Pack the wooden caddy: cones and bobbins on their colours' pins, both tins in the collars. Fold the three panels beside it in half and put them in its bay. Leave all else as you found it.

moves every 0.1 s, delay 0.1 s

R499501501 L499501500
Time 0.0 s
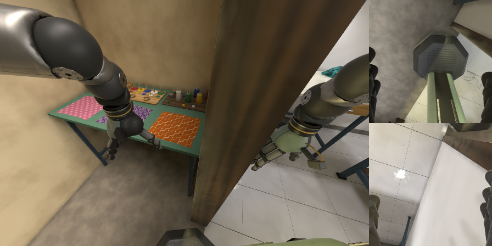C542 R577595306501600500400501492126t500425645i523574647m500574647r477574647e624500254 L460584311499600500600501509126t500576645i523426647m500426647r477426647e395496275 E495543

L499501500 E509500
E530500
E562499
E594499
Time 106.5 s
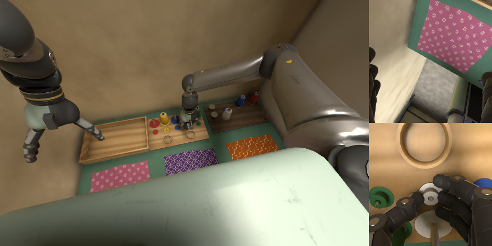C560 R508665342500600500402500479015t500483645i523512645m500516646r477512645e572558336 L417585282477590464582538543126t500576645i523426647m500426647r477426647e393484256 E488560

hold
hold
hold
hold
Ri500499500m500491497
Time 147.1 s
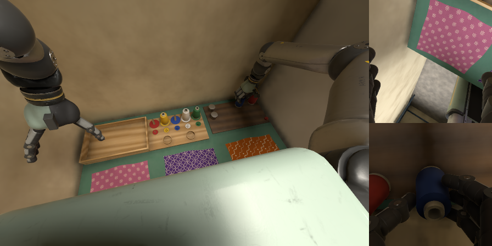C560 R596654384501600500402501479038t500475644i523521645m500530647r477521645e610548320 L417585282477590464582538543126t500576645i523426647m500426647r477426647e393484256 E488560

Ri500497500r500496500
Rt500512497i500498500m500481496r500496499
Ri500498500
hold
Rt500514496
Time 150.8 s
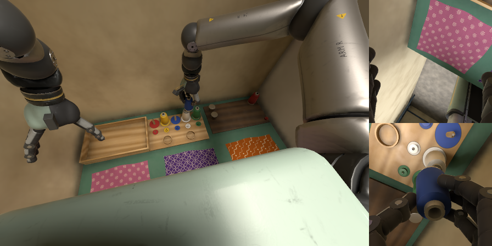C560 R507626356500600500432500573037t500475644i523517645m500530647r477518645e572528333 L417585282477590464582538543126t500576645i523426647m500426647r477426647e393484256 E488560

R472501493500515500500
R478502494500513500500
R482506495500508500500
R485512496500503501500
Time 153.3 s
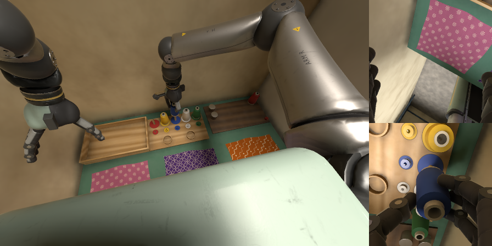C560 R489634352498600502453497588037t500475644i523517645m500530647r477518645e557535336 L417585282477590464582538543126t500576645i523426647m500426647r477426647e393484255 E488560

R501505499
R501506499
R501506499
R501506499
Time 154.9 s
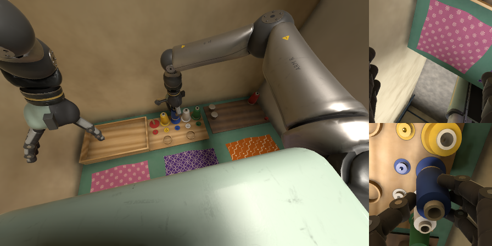C560 R489644352498600502453497588037t500475644i523517645m500530647r477518645e555541336 L417585282477590464582538543126t500576645i523426647m500426647r477426647e393484256 E488560

R501506499
R501506499
R501506499
R501506499
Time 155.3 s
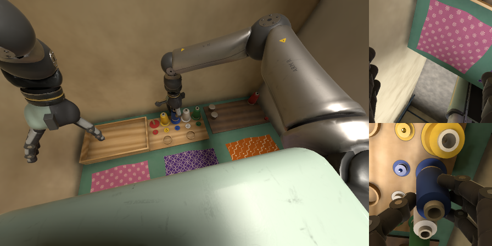C560 R489646352498600502453497588037t500475644i523517645m500530647r477518645e555542337 L417585282477590464582538543126t500576645i523426647m500426647r477426647e393485256 E488560

R501506499
R501506499
R500506499
R500506499
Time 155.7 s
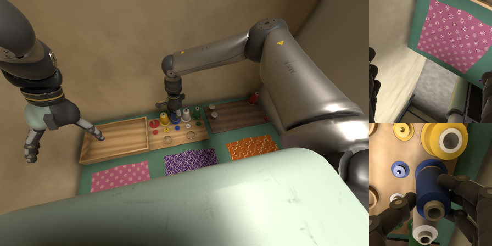C560 R489649352498600502453497588037t500475644i523517645m500530647r477518645e555544337 L417585282477590464582538543126t500576645i523426647m500426647r477426647e393485256 E488560

R501506499t500512497m500480494
R501506499
R501505499
R501504499
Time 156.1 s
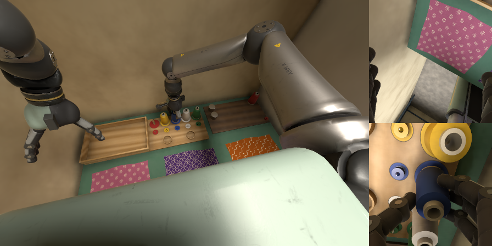C560 R489651352498600502453497588037t500475645i523517645m500529647r477518645e554546337 L417585282477590464582538543126t500576645i523426647m500426647r477426647e393485256 E488560

R501504499
R501503499
R501502499
R501502499
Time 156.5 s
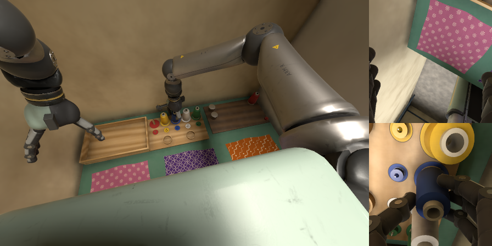C560 R489653352498600502453497588037t500475645i523517645m500529647r477518645e554547337 L417585282477590464582538543126t500576645i523426647m500426647r477426647e393485256 E488560

R501503499
hold
R501502499
hold
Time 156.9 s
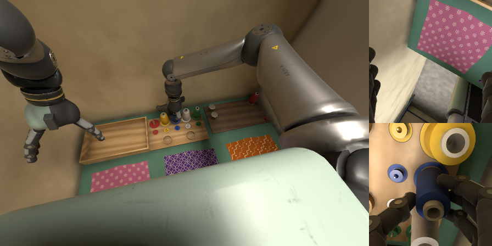C560 R489653352498600502453497588037t500475645i523517645m500529647r477518645e554547337 L417585282477590464582538543126t500576645i523426647m500426647r477426647e393485256 E488560

R501503499
R501500499
hold
R501501499
hold
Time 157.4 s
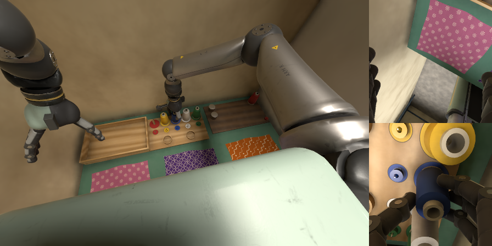C560 R489653352498600502453497588037t500475645i523517645m500529647r477518645e554547337 L417585282477590464582538543126t500576645i523426647m500426647r477426647e393485256 E488560

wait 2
Rt500507499m500490498r500499500
Rt500499500i500499500m500499500r500500501
Ri500501500m500501500r500501500
hold
Rt500499500i500502500m500500499r500501500
Rt500499500i500502500m500501500r500502500
Rt500495500i500507500m500504500r500506500
Rt500492500i500516501m500508500r500515501
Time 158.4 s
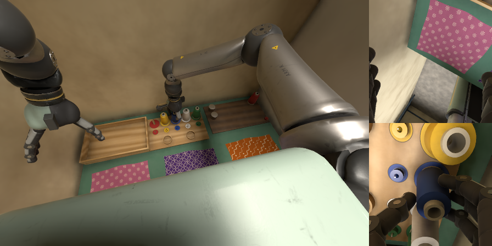C560 R489653352498600502453497588042t500473645i523519645m500532647r477519645e554547337 L417585282477590464582538543126t500576645i523426647m500426647r477426647e393485256 E488560

Rt500492500i500517501m500508499r500516501
Ri500510501m500503500r500510501
Rm500499500
Rm500497500
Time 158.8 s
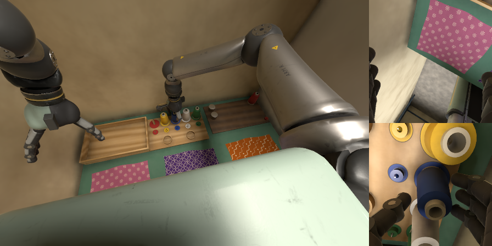C560 R489653352498600502453497588056t500466645i523534646m500540647r477534646e554547337 L417585282477590464582538543126t500576645i523426647m500426647r477426647e393485256 E488560

R501498499m500497500
R501494499m500497500
R501488499
R500482499m500498500
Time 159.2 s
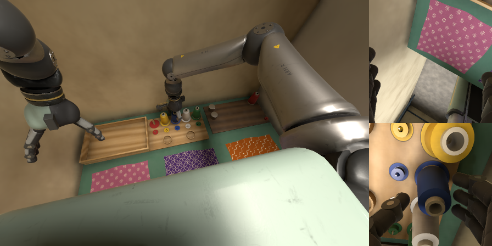C560 R489651352498600502453497588054t500464645i523535646m500536647r477534646e554546337 L417585282477590464582538543126t500576645i523426647m500426647r477426647e393485256 E488560

R502474499
R507468499
R518473499500501500500
R534486498500503499500e529485497
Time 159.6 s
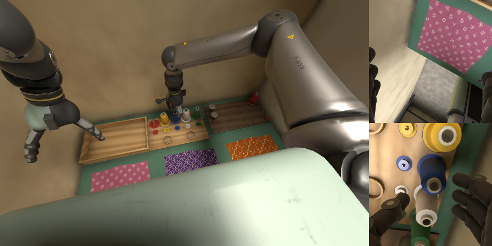C560 R491639352498600503453497588053t500464645i523535646m500535647r477534646e558540336 L417585282477590464582538543126t500576645i523426647m500426647r477426647e393485256 E488560

R545496498500504498500
R547500498500503498500
R547501499500503498500
R546501499500503498500
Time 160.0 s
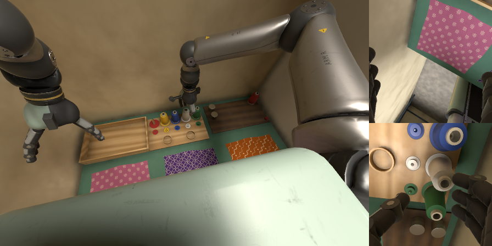C560 R510637351500600503457498590053t500464645i523535646m500535647r477534646e573536335 L417585282477590464582538543126t500576645i523426647m500426647r477426647e393484255 E488560

R546501498500503498500e534497490
R547501498500503498500e534496488
R547501499500503498500e535497486
R547501498500503498500
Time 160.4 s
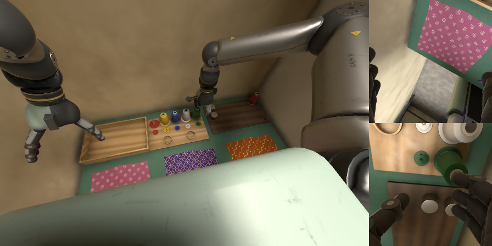C560 R530637351503600503461499592053t500464645i523535646m500535647r477534646e589536330 L417586282477590464582538543126t500576645i523426647m500426647r477426647e393485256 E488560

R547500498501503498500
R547501498501503497500
R546501498500504497500
R546501498500504498500e529500479
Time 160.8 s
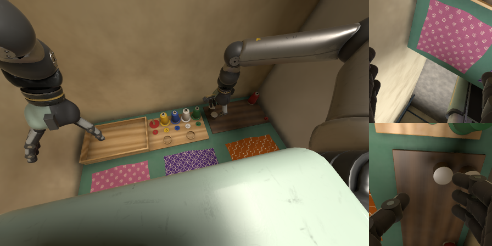C560 R550637351507600503466499594053t500464645i523535646m500535647r477534646e605536322 L417585282477590464582538543126t500576645i523426647m500426647r477426647e393485256 E488560

R547501499500503498500
R546500499500503498500
R547500498501503498500
R546501498501503497500
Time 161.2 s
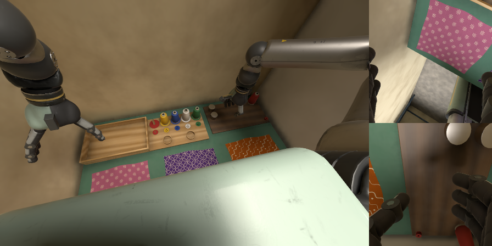C560 R571637350509600503471500596053t500464645i523535646m500535647r477534646e618537312 L417586282477590464582538543126t500576645i523426647m500426647r477426647e393485256 E488560

R546502498500503497500
R547503499500504497500e519505477
R545505500501503497500e516504479
R545507501501502497500
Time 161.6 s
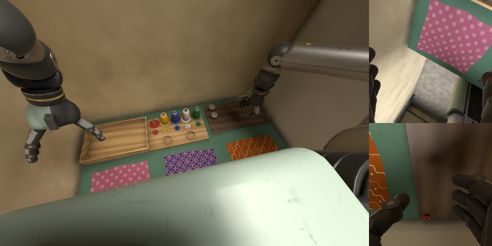C560 R592638350513599503476501597053t500464645i523535646m500535647r477534646e628541301 L417586282477590464582538543126t500576645i523426647m500426647r477426647e393485256 E488560

R545509502501502497500
R545512503501501496500
R542512503502501496500
R541512502502501496500
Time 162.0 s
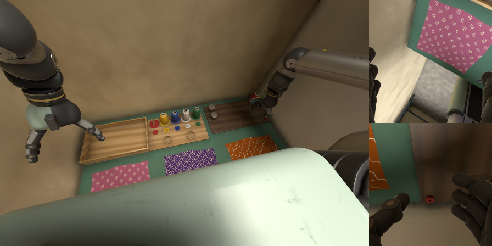C560 R611643352517598504477500597053t500464645i523535646m500535647r477534646e634544293 L417586282477590464582538543126t500576645i523426647m500426647r477426647e393485256 E488560

R535511502501501496500
R528509502501501497500
R521507501501501497500
R514504501
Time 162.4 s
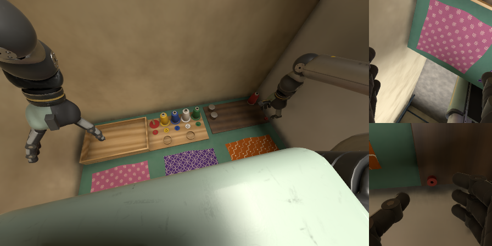C560 R626647353522597505479500598053t500464645i523535646m500535647r477534646e636547289 L417586282477590464582538543126t500576645i523426647m500426647r477426647e393485256 E488560

R508502500
hold
hold
hold
hold
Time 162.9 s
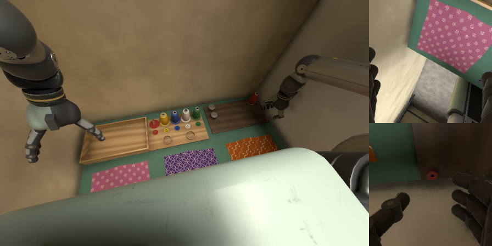C560 R629648353523597505479500598053t500464645i523535646m500535647r477534646e636548288 L417586282477590464582538543126t500576645i523426647m500426647r477426647e393485256 E488560

hold
R498500499
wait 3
Rt500497501i500504501m500502501r500504501
Rt500488503i500518502m500511502r500518502
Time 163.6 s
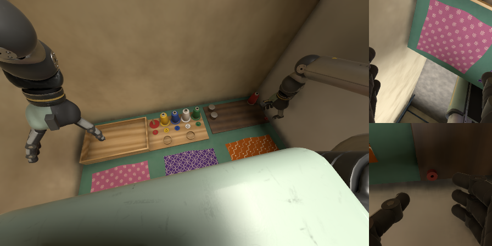C560 R629648353523597505479500598053t500464645i523535646m500535647r477534646e636547288 L417586282477590464582538543126t500576645i523426647m500426647r477426647e393485256 E488560

Rt500477503i500539500m500525502r500539500
Rt500468500i500554488m500533499r500554488
Rt500470497i500547482m500528497r500547482
Ri500525487r500525487
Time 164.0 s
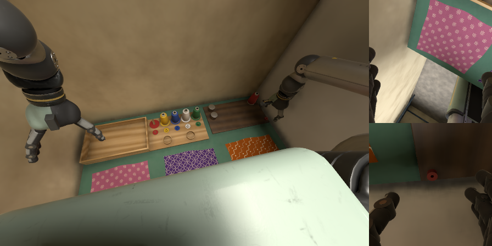C560 R629648353523597505479500598095t500445648i523572647m500558649r477572647e636547288 L417586282477590464582538543126t500576645i523426647m500426647r477426647e393485256 E488560

Rt500488497i500512491r500512491
Rt500495499i500507494r500507494
Rm500501500
Rt500504500m500496500
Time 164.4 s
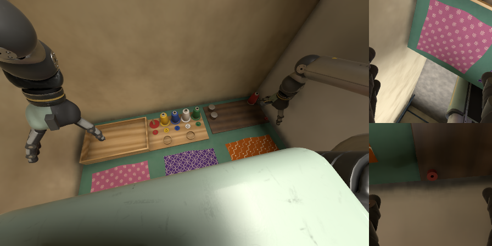C560 R629648353523597505479500598126t500425645i523599632m500573646r477599632e636547288 L417586282477590464582538543126t500576645i523426647m500426647r477426647e393485256 E488560

R500501499t500508500m500492500
Rt500510500m500490500
Rt500510499m500490500
Rt500509499m500490500
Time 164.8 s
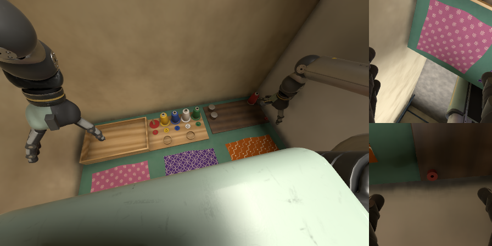C560 R629648353523597505479500598116t500432646i523602629m500566647r477602629e636548288 L417586282477590464582538543126t500576645i523426647m500426647r477426647e393485256 E488560

Rt500507500m500489500
Rt500506500m500489500
Rt500506500m500489500
Rt500507500m500489500
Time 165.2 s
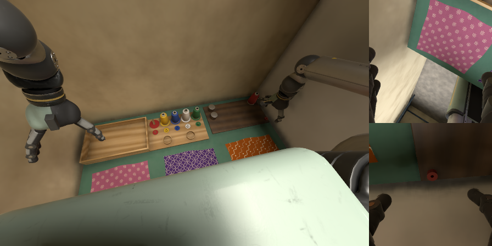C560 R629648353523597505479500598094t500441645i523602629m500553647r477602629e636548288 L417586282477590464582538543126t500576645i523426647m500426647r477426647e393485256 E488560

Rt500508500m500488500
Rt500508500m500488500
Rt500509500m500488500
Rt500509500m500488500
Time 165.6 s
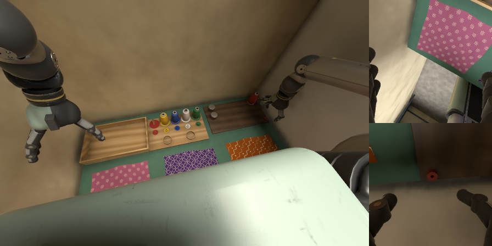C560 R629648353523597505479500598073t500449646i523602629m500539647r477602629e636547288 L417586282477590464582538543126t500576645i523426647m500426647r477426647e393485256 E488560

Rt500509500m500489500
Rt500509500m500495500
Rt500509500m500496500
Rt500510499
